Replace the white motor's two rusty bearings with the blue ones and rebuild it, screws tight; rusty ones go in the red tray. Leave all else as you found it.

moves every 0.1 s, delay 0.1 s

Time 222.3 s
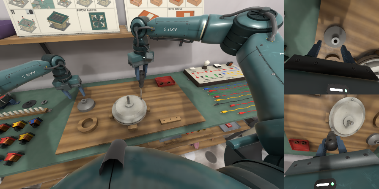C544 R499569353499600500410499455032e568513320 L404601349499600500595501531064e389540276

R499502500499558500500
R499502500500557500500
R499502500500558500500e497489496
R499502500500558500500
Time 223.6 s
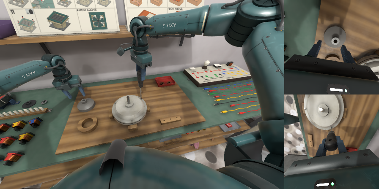C544 R499569353499600499448500586032e565506317 L404601349499600500595501531064e389540276

R500492500500496500500
R500492499500476500500
R500496499500454500500
R500499500500444500500
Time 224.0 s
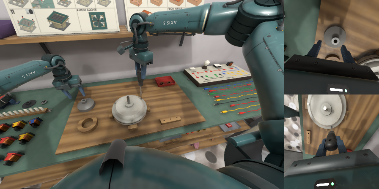C544 R499567353499600499429500571032e566506317 L404601349499600500595501531064e389540276

R501500500500443501500
R501500500500443501500
R501500500500442500500e502506502
R500500500501443500500
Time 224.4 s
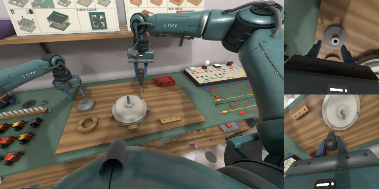C544 R499567353499600499400499493032e567510319 L404601349499600500595501531064e389540276

R500500500500443501500
R501500500500442500500
R501499501500443500500
R500500501500443500500
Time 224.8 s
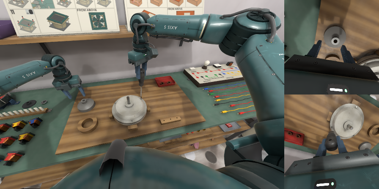C544 R499567353500600499440499420032e568513320 L404601349499600500595501531064e389540276

R500500501500443501500e500503501
R500500500500442500500
R500499500500442500500
R500500501500442500500
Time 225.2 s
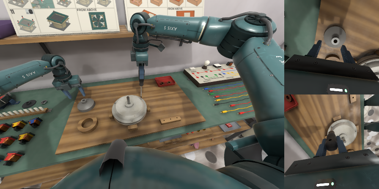C544 R499567353500600499521499402032e568515320 L404601349499600500595501531064e389540276

R500500501500442500500
R500500500500442500500
R499500500500443500500
R499500500500443500500
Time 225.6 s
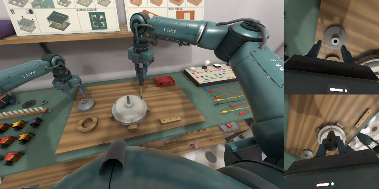C544 R499567353500600500588500452032e568518321 L404601349499600500595501531064e389540276

R499500500500443500500e499503501
R499499500500443500500
R499500500500446500500
R500506500500466500500
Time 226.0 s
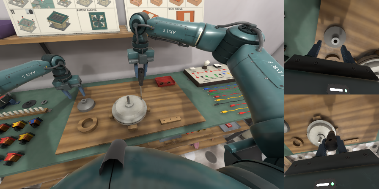C544 R499567353500600500594500534032e567520322 L404601349499600500595501531064e389540276

R500510500500492500500
R500507500500522500500
R501503500500545500500
R501502500500555500500e500494499
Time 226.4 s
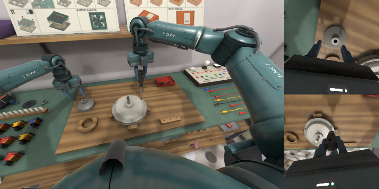C544 R499569353500600500595500530032e568522322 L404601349499600500595501531064e389540276

R501502500500557500500
R501502500500558500500
R501502500500559500500
R501502500500559500500
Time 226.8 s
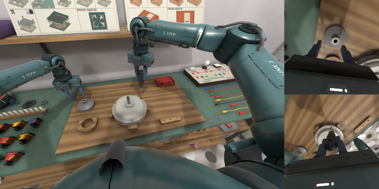C544 R499569353500600500586500449032e568520322 L404601349499600500595501531064e389540276

R501502500500558500500e501493498
R500502500500558500500
R500502500500558500500
R500502499500558500500
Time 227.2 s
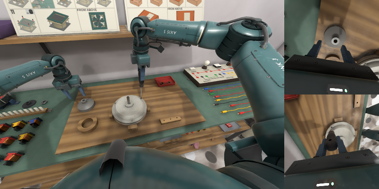C544 R499569353500600499517499402032e568518321 L404601349499600500595501531064e389540276

R500502499500558500500
R500502500500557500500e499492498
R499502500500557500500
R499502500500558499500
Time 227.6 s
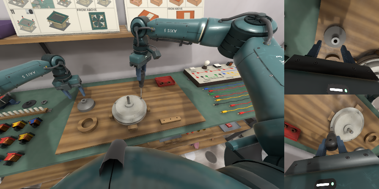C544 R499569353499600499437499422032e568515320 L404601349499600500595501531064e389540276

R499502500500558500500
R500502500500558500500
R500502500500558500500
R499502500500557499500e497490497
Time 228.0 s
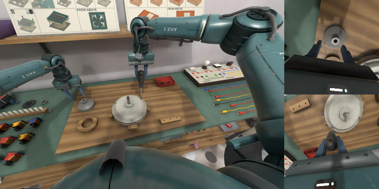C544 R499569353499600499400499497032e567512320 L404601349499600500595501531064e389540276

R499502500500557499500
R499502500500558499500
R500502501500554500500
R500502501500533500500
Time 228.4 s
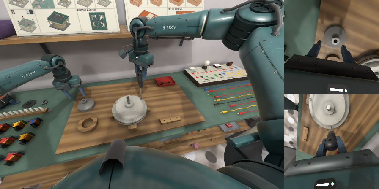C544 R499569353499600500432500573032e566509318 L404601349499600500595501531064e389540276

R500502500500512500500
R500502500500502500500
hold
R500501500
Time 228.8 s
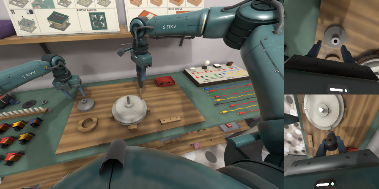C544 R499569353499600500448500586032e566508318 L404601349499600500595501531064e389540276

R500496500
R500492500500496500500
R500492500500476500500
R500496499500454500500
R501499500500445500500e502506502
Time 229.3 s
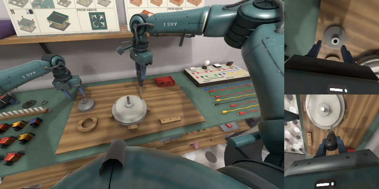C544 R499567353499600500436500577032e566507318 L404601349499600500595501531064e389540276

R501500500500443500500
R501500500500442500500
R500500500500443500500
R500500500500443501500
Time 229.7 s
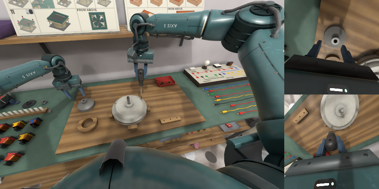C544 R499567353499600499400500504032e567511319 L404601349499600500595501531064e389540276

R500500500500442501500
R501500500500443500500e501504501
R501500500500443500500
R500499501500443500500
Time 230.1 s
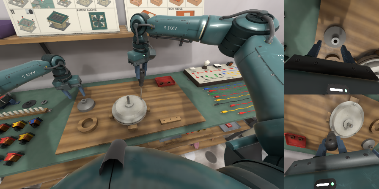C544 R499567353500600499432499427032e568514320 L404601349499600500595501531064e389540276

R500499501500443500500
R500500501500442500500
R500500501500442501500
R500500500500443501500
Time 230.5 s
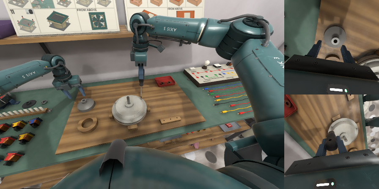C544 R499567353500600499510499401032e568517321 L404601349499600500595501531064e389540276

R500500500500443500500e501502500
R499500500500442500500
R499500501500443500500
R499500501500442500500
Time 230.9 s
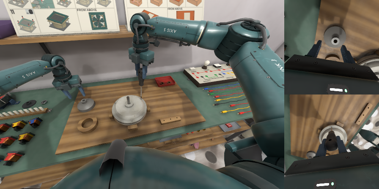C544 R499567353500600499582500443032e568519321 L404601349499600500595501531064e389540276

R499500500500443500500
R499499499500443500500
R499500499500447500500
R500505500500466500500
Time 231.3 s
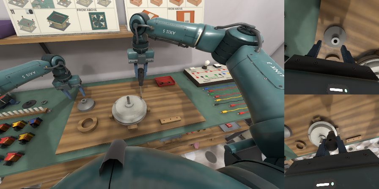C544 R499567353500600499597501524032e567521322 L404601349499600500595501531064e389540276

R500510500500491500500
R501508500500522500500e501500500
R501503500500545500500e501495499
R501501500500555500500
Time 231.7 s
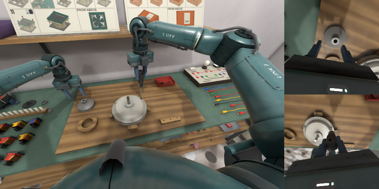C544 R499569353500600500592501539032e568523322 L404601349499600500595501531064e389540276

R501502500500557500500
R501502500500558500500
R501502500500558500500
R501502500500558500500e500494499
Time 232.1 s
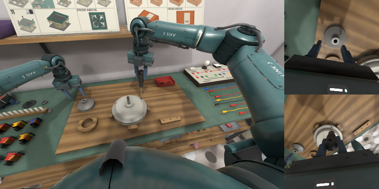C544 R499569353499600500591500458032e568521322 L404601349499600500595501531064e389540276

R500502500499557500500
R500502500500557499500
R500502499500558499500
R500502499500558500500
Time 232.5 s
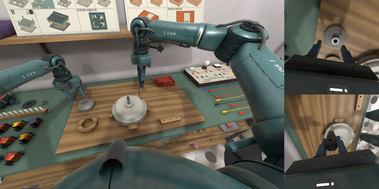C544 R499570353500600499528499404032e568519321 L404601349499600500595501531064e389540276

R500502499500557500500e500493498
R500502499500557500500
R500502499500557500500
R500502500499558500500
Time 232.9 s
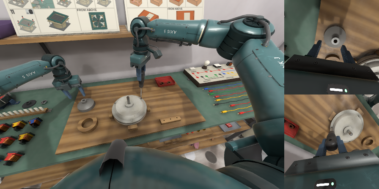C544 R499569353499600500446499416032e568516321 L404601349499600500595501531064e389540276

R499502500499558500500
R499502500500558499500e497491498
R499502500500558499500
R499502500500557500500
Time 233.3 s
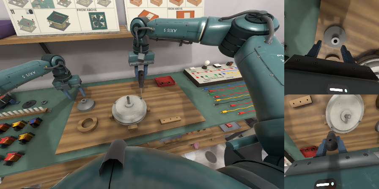C544 R499570353499600499401499487032e568513320 L404601349499600500595501531064e389540276

R499502500500558500500
R499502500500557500500e497491497
R499502501500553500500
R499502501500534500500
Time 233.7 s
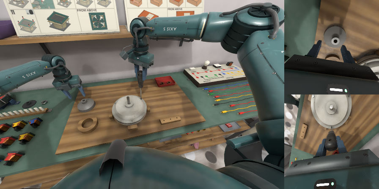C544 R499570353499600500425500566032e567510319 L404601349499600500595501531064e389540276

R500502500500513500500
R500502500
hold
R500501501
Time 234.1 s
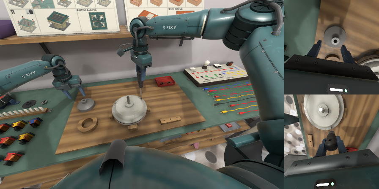C544 R499570353499600500449500586032e566509318 L404601349499600500595501531064e389540276

R500496500
R500492500500495500500
R500492500500475500500
R500496500500455500500
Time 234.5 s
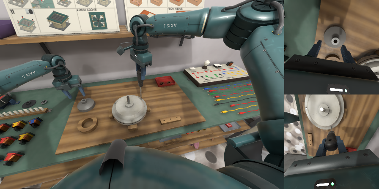C544 R499568353499600500442500582032e566508318 L404601349499600500595501531064e389540276

R500499500500445500500
R501500500500443500500
R501500500500443501500
R501500500500442501500e503505501
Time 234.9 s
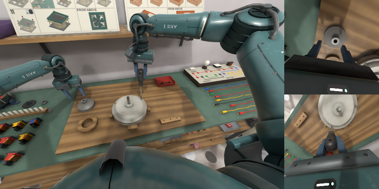C544 R499567353499600499401500515032e567511319 L404601349499600500595501531064e389540276

R500499500500442500500
R500499500500443500500
R500500500500443500500
R501500501500443501500
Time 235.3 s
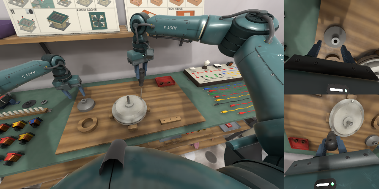C544 R499567353500600499424499435032e567514320 L404601349499600500595501531064e389540276

R501500500500442500500
R501500500500442500500
R500500501500442500500e500504501
R500500501500443500500
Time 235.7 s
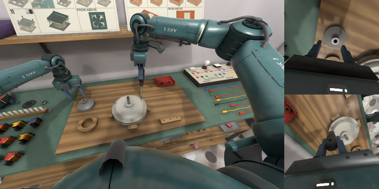C544 R500567353500600499500499400032e568517321 L404601349499600500595501531064e389540276

R499500501500443500500
R499500500500443501500
R499500500500442501500
R500500500500442500500
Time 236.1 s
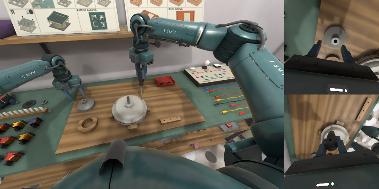C544 R499567353499600499575500434032e568520321 L404601349499600500595501531064e389540276

R500499500500443499500e499501500
R499499500500443500500
R499500500500443500500
R499501500500446500500
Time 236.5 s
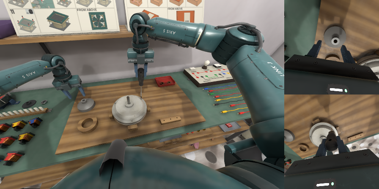C544 R499567353500600500599500514032e568521322 L404601349499600500595501531064e389540276

R499505500500467500500
R500509500500491500500
R501508500500521500500
R501503500500545500500
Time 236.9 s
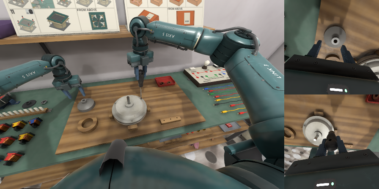C544 R499570353500600500588500547032e567523322 L404601349499600500595501531064e389540276

R501501500500556500500e501495499
R501502500500558500500
R501502500500559500500
R501502500500558500500
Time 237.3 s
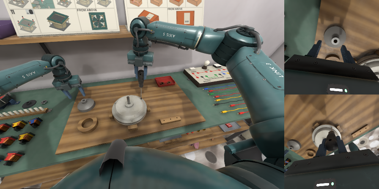C544 R499570353500600500595500468032e568522322 L404601349499600500595501531064e389540276

R501502500500557500500e500494499
R500502500500557500500
R500502500500558500500
R500502500500558500500
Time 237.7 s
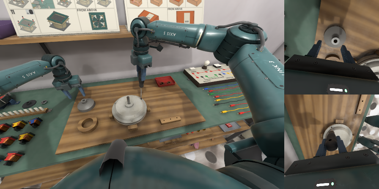C544 R499570353500600499538500407032e568520322 L404601349499600500595501531064e389540276

R500502500500557500500
R500502499500558500500e501493498
R500502499500558500500
R499502500500558499500
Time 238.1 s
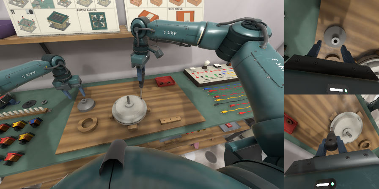C544 R500570353499600499454499411032e568518321 L404601349499600500595501531064e389540276

R499502500500557499500
R499502500500557500500
R500502500500558500500e499492498
R500502500500557500500
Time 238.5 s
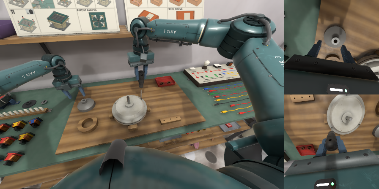C544 R499570353499600499403499476032e568516321 L404601349499600500595501531064e389540276

R499502500500557500500
R499502500500558499500
R499502501500558499500
R500502501500553500500e497490497
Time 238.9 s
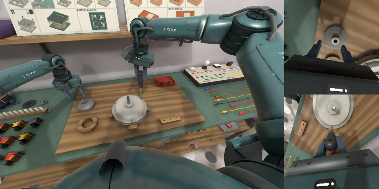C544 R499570353499600500418500558032e567512320 L404601349499600500595501531064e389540276

R500502500500534500500
hold
hold
hold
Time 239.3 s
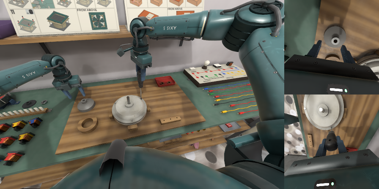C544 R499570353499600500448500585031e567509319 L404601349499600500595501531064e389540276

R500496500
R500492500500496500500
R500492500500476500500
R500496499500455500500
R501499500500444500500
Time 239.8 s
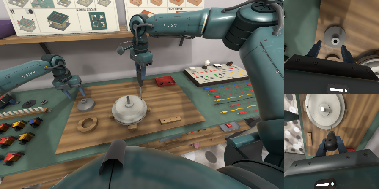C544 R499567353499600500436500577031e567509318 L404601349499600500595501531064e389540276

R501500500500443500500
R500500500500443500500
R500500500500443500500
R501500500500442500500
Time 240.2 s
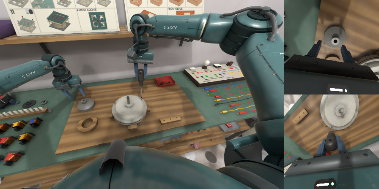C544 R499567353499600499400499505031e567513320 L404601349499600500595501531064e389540276

R501500500500443501500
R501499500500443501500
R501500501500442500500e500503501
R500500501500443500500
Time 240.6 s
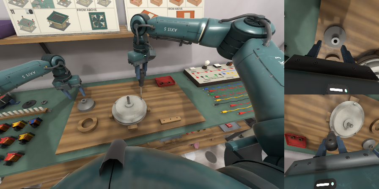C544 R499567353499600499432499427031e568516321 L404601349499600500595501531064e389540276

R499500501500443500500
R500500501500443500500
R500499500500442500500
R500499500500443500500
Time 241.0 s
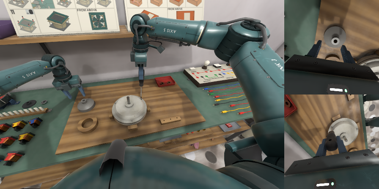C544 R499567353500600499510499401031e568518321 L404601349499600500595501531064e389540276

R500500500500443500500
R500500501500442500500
R499500501500442500500e500502500
R499500500500443500500
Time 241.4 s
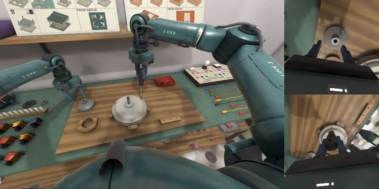C544 R500567353500600500582500443031e568521322 L404601349499600500595501531064e389540276

R499500500500443500500
R499500500499442500500
R500500500500446500500
R500505499500466500500
